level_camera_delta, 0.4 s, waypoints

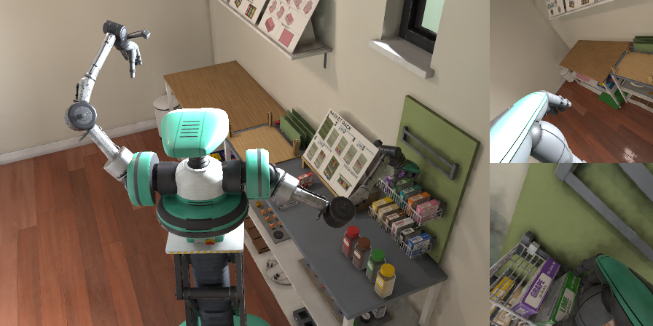R 607 1202 1449, 4 100 1, 92 -4 38, 55, tips 15 -1 125, 16 93 126, 6 45 63, -10 43 56, -22 42 50. L -459 750 1648, 0 100 0, -1 0 -100, 96, tips 15 12 123, 21 -106 124, 4 -106 125, -13 -107 122, -28 -104 102. Base. Camera 1543, -2 60 80, 100 4 0

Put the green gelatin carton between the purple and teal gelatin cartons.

R500503500500500500486t500501500i500499500m500500500r500500500l501499501 L500500500 B500500500
